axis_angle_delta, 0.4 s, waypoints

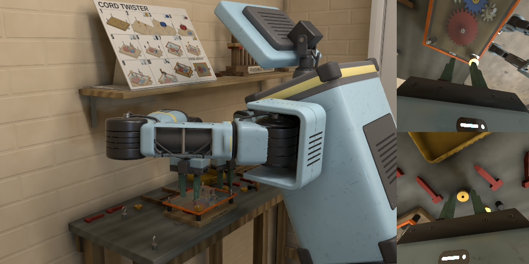R 480 -169 19, 0 0 -100, -26 -96 0, 36. L 396 142 98, 0 0 -100, -98 -22 0, 36. Base. Camera -363 1039 540, 61 -76 -21, -78 -63 -1

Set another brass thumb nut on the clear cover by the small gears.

right position: 0.0 0.0 -0.4; rotation: 0.57 -0.59 0.57 0.1; gripper: 0.0
left position: 3.8 0.4 0.1; rotation: 0.01 -0.01 1.00 36.1
base: 0.0 0.0 0.0
